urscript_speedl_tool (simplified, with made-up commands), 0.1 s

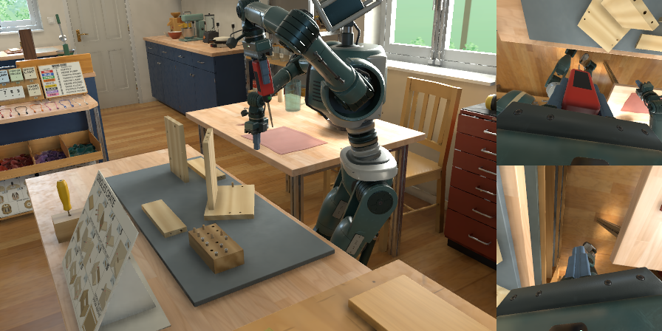R 4 655 1868, -4 100 2, 62 0 79, 0. L 31 274 1415, 15 99 4, -38 2 93, 42. Base. Camera 737, -2 37 93, 100 5 0

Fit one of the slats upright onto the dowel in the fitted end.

right: speedl(in_tool([0.047, -0.112, 0.013, -0.07, 0.24, 0.17]), a=5)
right: rq_move(162)
left: speedl(in_tool([0.000, 0.000, 0.000, 0.00, 0.00, 0.00]), a=5)
left: rq_move(181)
set_base([0.000, 0.000, 0.00])
